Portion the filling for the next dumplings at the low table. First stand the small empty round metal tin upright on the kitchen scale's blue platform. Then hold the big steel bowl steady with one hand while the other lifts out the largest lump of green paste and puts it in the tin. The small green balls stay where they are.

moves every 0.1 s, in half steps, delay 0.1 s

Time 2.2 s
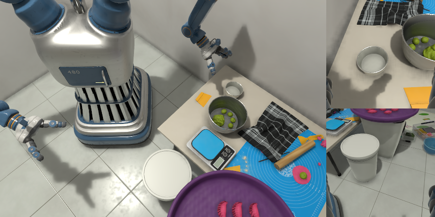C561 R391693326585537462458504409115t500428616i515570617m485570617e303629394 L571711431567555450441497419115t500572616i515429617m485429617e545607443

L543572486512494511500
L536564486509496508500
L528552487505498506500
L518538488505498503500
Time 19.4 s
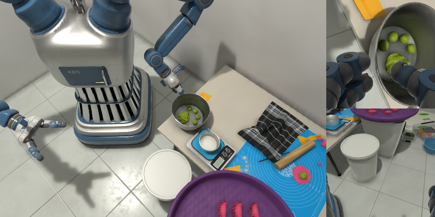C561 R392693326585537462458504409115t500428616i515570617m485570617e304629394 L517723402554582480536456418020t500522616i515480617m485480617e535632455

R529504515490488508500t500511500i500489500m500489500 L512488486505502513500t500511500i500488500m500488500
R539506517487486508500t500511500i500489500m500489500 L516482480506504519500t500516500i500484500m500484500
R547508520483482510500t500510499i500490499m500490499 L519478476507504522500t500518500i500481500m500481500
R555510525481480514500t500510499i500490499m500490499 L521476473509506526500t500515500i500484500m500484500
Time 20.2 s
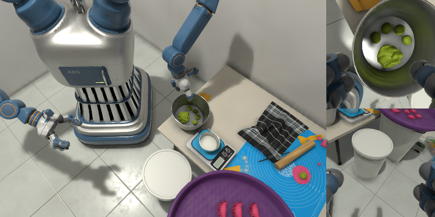C561 R412697335587543476485476404075t500450616i515548618m485548618e311631382 L525714392522597488542479412066t500545616i515457617m485456617e545603440

R563512528480476515500t500511500i500488500m500488500 L524492468512506532500
R561510527478476514500t500512500i500488500m500488500 L523504470510506531500e501456423
R561510527478478514500t500510500 L525516471509504530500
R562510530480476515500t500507498i500495499m500495499 L525530471506502526500
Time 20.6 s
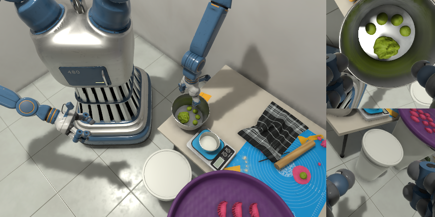C561 R426699341586549484506459409049t500463616i515535618m485535618e320629370 L531714385498600495541497409068t500546616i515456617m485456617e546593423

R563510528480476515500t500502500i500498500m500498500 L521540473507504522500
R563510528478476514500t500503499i500498499m500498499 L515540481506504519500
R564510531478476514500t500511496i500491497m500491497 L509532487506502516500
R562510530480476515500t500501500i500499500m500499500 L504520493503502509500
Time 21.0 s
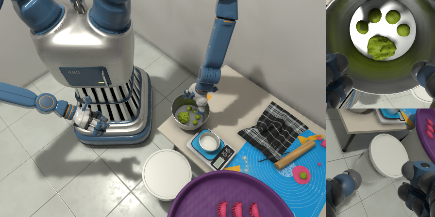C561 R440702348582556491528447420040t500468615i515531617m485531617e336624356 L535722380482598500539507408068t500546616i515456617m485456617e546603419

R563510528480476515500t500506498i500494499m500494499
R563510528477476516500t500497502i500501501m500501501
R565510529477476516500t500502500i500499500m500499500
R565510529480476515500t500497502i500502501m500502501
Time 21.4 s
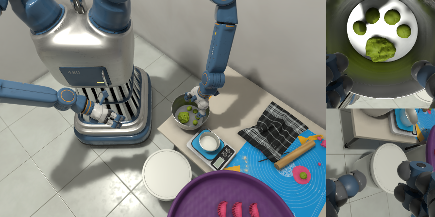C561 R454704355576565496548439437032t500472615i515527616m485527616e360616345 L536724379479598501538509408068t500546616i515456617m485456617e546605420

R565510529480476515500
R563510528478476514500
R563510528478476514500
R563510528477476516500
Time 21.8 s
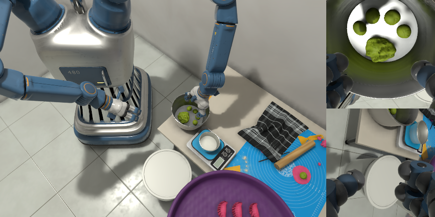C561 R469707361569572498565437458035t500471616i515528617m485528617e388608343 L536724379479598501538509408068t500546616i515456617m485456617e546605420

R564510531477476516500
R564510531480476515500
R565510529480478515500
R565510529478478514500
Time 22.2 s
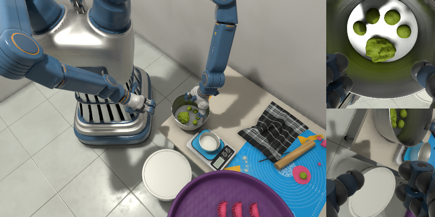C561 R483709368561579498578440482036t500470616i515528617m485528617e416600352 L536724379479598501538509408068t500546616i515456617m485456617e546605420

R563510528478476514500
R560514526478476514500
R555522525478476514500
R545530516481478514500
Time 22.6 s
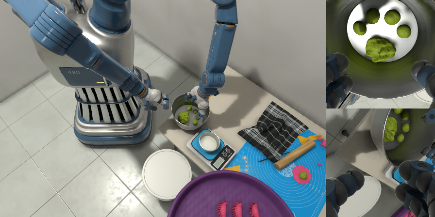C561 R497713374553585494585448507036t500470616i515528617m485528617e438597370 L536724379479598501538509408068t500546616i515456617m485456617e546605420

R532538507484482513500
R521538502486486510500
R513534499488490507500
R507520497493494503500
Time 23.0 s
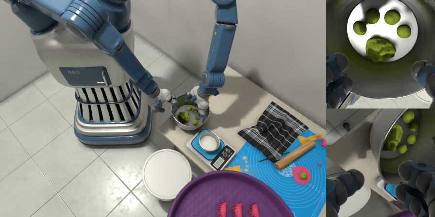C561 R504721376546588490587457524036t500470616i515528617m485528617e447603382 L536724379479598501538509408068t500546616i515456617m485456617e546605420

hold
R500500500
hold
R500502500t500503500i500498500m500498500
R506514499t500506500i500496500m500496500 L496500499499504497500t500499500m500501500
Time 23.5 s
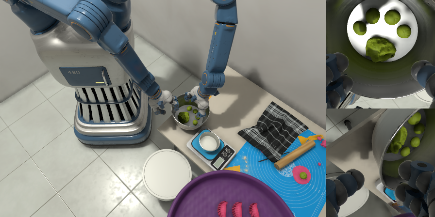C561 R504723375546588490587458526036t500470616i515528617m485528617e447604383 L536724379479598501538509408068t500546616i515456617m485456617e546605420

R514530497i500496500m500496500 L489498498499508494500
R519536496t500506500i500495500m500495500 L485498497498512492500
R519536496t500506500i500495500m500495500 L485500497500512490500
R514532497t500506500i500495500m500495500 L485500497500512490500
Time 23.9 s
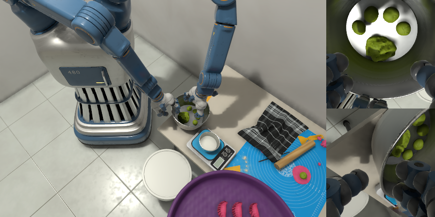C561 R508729375546588490587458526025t500477616i515524617m485524617e448614386 L533724379484599502531506405067t500545616i515456617m485456617e546602414

R511524498t500506500i500495500m500495500 L488500497498512492500
R507512500t500506500i500495500m500495500 L487512498499508494500
R502504501t500506500i500495500m500495500 L485530497
Rt500506500i500495500m500495500 L484546499
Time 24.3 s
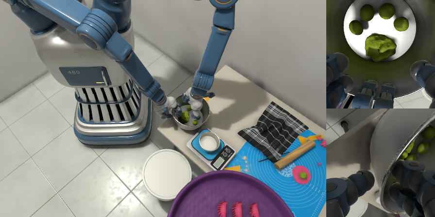C561 R510734375546588490587458526013t500483616i515519618m485519618e447618387 L530726378490599502525504403067t500545616i515456617m485456617e545603410

Rt500506500i500495500m500495500 L482556498
Rt500506499i500493502m500493502 L486558500
Ri500493502m500493502 L490554500
Rt500501499i500492500m500493501 L493546500
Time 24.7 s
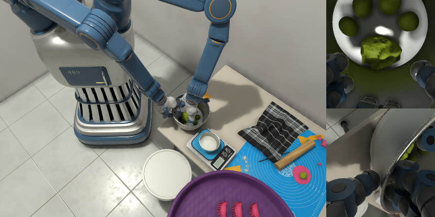C561 R509734375546588490587458526003t500489617i515514620m485515620e447618387 L527738378489599502525505403067t500545616i515456617m485456617e543615407

Rt500502499i500494499m500497498 L494540501e491542503
Rt500505497i500496497m500495496 L497534501e492534504
Rt500508496i500496497m500494496 L499526502
Rt500509495i500495496m499494496 L499514502
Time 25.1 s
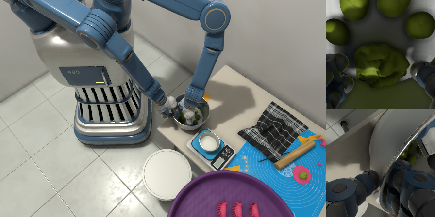C561 R510734374546588490587458526000t500489617i515512620m485512620e447619387 L526747378490599502525504403067t500545616i515456617m485456617e541623407

Ri500494496 L499506502
Rt500507496m499493496 Lt500501500
hold
hold
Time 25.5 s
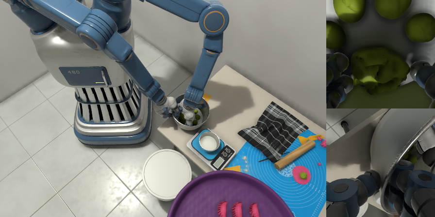C561 R509734374546588490587458526000t500490616i515512620m485513620e447619388 L526748378490600501525503403066t500544615i515456617m485456617e541623407

hold
R501496498 Lt500502501
hold
R501496498
hold
Lt500502501
hold
Lt500495500i500505500m500505500
Lt500490500i500511500m500511500
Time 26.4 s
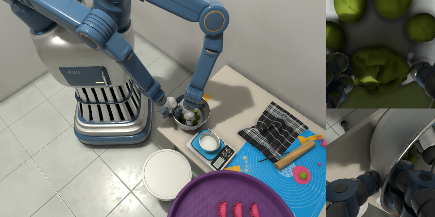C561 R510734374546588490587458526000t500490616i515512620m485513620e447619387 L526747378490600500525503403066t500544616i515456617m485456617e541623407

Lt500488500i500512500m500512500
Lt500488500i500512500m500512500
Lt500487500i500513500m500512500
Lt500487500i500513500m500512500
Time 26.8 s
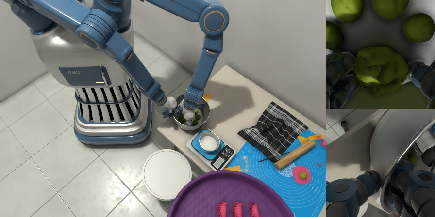C561 R510734374546588490587458526000t500490616i515512620m485513620e447619388 L526747377490600500525503403049t500537617i515466618m485467618e541623407

Lt500493499i500507499m500507499
Ri501493497m498493497 Lt500500499i500508499m500508499
Lt500493498i500505498m500505498
Lt500490497i500507497m500506497
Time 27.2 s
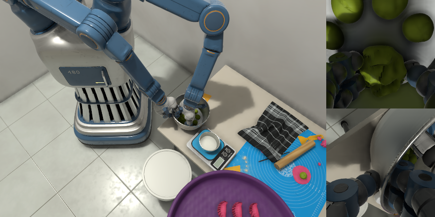C561 R510734374546588490587458526000t500490616i515512620m485513620e447619387 L526747377490600500525503403040t500535617i515473619m485473618e541623407

L497506505t500488497i500507497m500507497
hold
hold
hold
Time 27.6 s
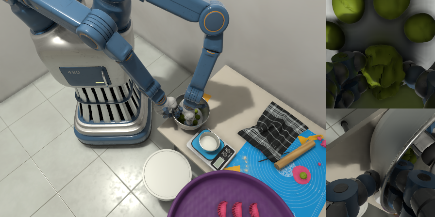C561 R510734374546588490587458526000t500490616i515512620m485513620e447618387 L526747377490600501525503403032t500529615i516476617m485475617e541623407

L499490504
L501474503
L503454499
L506440499
